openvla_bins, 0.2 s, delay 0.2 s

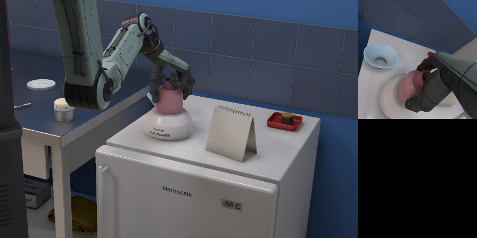R -29 -73 1802, -3 93 38, 86 -17 48, 74, tips 20 10 149, 31 103 150, 8 103 150, -13 51 67. Base. Camera 731, 3 -93 -37

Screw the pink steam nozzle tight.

128 128 128 126 185 151 132 128 128 128 128 128 128 128 128 128 128 128 128 128 128 128
